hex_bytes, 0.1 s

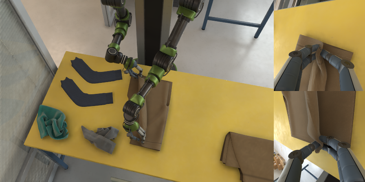R -32 1487 914, 52 80 -30, -82 56 7, 0, tips 0 -5 145, 12 8 146, -12 8 146. L -24 1489 475, 48 74 -47, -85 52 -5, 0, tips 0 9 143, 12 -8 147, -12 -6 146. Base. Camera 2328, -3 88 47, 100 3 0

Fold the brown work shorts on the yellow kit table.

800800800800800800FFF8007408808008A684D8008A684D800800800800800800FFF8008A686680074D85A80075A84D800800800
